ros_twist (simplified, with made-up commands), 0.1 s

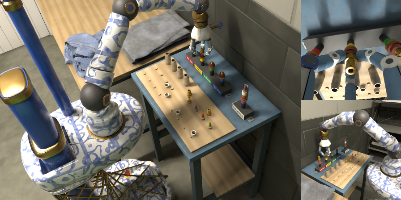R 595 132 103, 0 0 -100, -63 -78 0, 20, tips 0 -18 146, 16 10 147, -16 8 146. Base. Camera 1 -877 1101, 19 65 -74, 89 -43 -14

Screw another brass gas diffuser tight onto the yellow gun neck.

twist: {linear: {x: -0.001, y: -0.010, z: 0.007}, angular: {x: -0.01, y: 0.01, z: 2.17}}
gripper: {position: 0.020}
thumb: {thumb_x: 0.000, thumb_y: 0.000, thumb_z: 0.000}
index: {index_x: 0.000, index_y: 0.000, index_z: 0.000}
middle: {middle_x: 0.000, middle_y: 0.000, middle_z: 0.000}
cmd_vel: {linear: {x: 0.000, y: 0.000}, angular: {z: 0.00}}
